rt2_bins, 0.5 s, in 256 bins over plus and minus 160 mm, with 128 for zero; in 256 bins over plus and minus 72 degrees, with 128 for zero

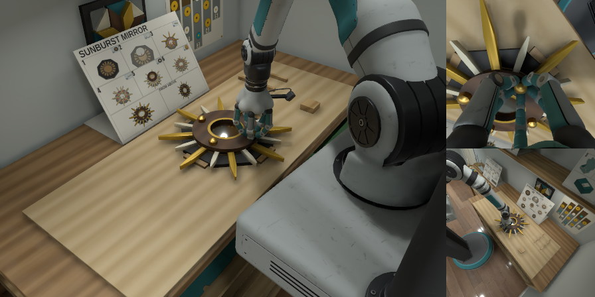R 516 -258 65, 1 0 -100, 11 99 0, 20, tips 0 -17 146, 16 -5 146, 11 15 146, -10 15 146, -17 -5 146. Base. Camera -68 482 743, 54 -57 -62, -72 -69 1

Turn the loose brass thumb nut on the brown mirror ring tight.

0 128 128 128 129 128 28 247 128 128 128 128 128 128 128 128 128 128 128 128 128 128 128 128 128 128
